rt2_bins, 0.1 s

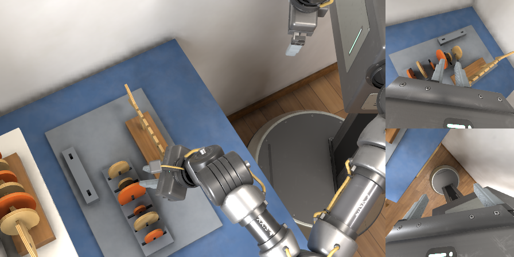R 274 62 388, 1 -23 -97, -9 -97 23, 110. L 586 314 160, 67 -19 -72, -20 -98 7, 25. Base. Camera 495 737 1277, -1 -44 -90, -100 0 1

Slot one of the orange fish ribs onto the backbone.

0 128 128 128 128 128 128 0 130 131 128 129 131 142 191 128 128 128
